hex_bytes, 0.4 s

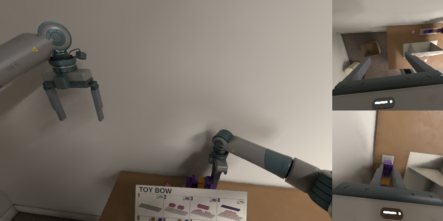R 247 689 492, 2 100 0, -9 0 -100, 30. L -303 291 456, 0 100 0, 100 0 -2, 128. Base. Camera 1569, 0 50 86, 100 0 0

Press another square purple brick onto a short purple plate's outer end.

7FA7FF867800800800FF0800800800800800800000800800800
